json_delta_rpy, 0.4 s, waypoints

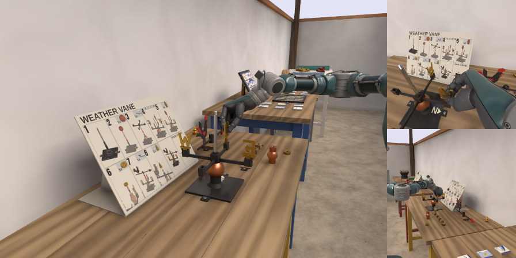R 557 75 166, -13 59 -80, 96 26 4, 0, tips 15 39 124, 24 53 125, 6 54 125, -10 43 56, -22 42 51. Base. Camera -1 791 429, 68 -67 -28, -71 -71 -2

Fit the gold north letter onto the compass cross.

{"arm": {"position": {"x": 0.3, "y": -0.6, "z": -15.6}, "thumb": {"thumb_x": 1.1, "thumb_y": 12.2, "thumb_z": -4.0}, "index": {"index_x": -2.3, "index_y": -6.5, "index_z": -2.0}, "middle": {"middle_x": -0.6, "middle_y": -6.8, "middle_z": -3.1}, "ring": {"ring_x": -0.1, "ring_y": 0.2, "ring_z": -0.1}, "little": {"little_x": 0.4, "little_y": 0.0, "little_z": -0.1}}}
